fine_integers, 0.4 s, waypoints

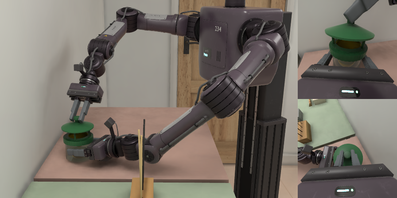R 628 -30 996, 46 54 -70, 77 -64 1, 22. L 625 -28 892, 66 -73 -17, -74 -67 0, 89. Base. Camera 847 1137 1406, -36 -89 -28, -93 38 0
62846,-2960,99633,-23860,-11228,-9978,2197,62535,-2763,89235,18959,-8365,15958,8902,0,0,0

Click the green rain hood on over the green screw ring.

62450,-3496,96692,-24315,-11263,-9323,1220,62494,-2793,89272,18964,-8350,15949,8277,-14,8,0
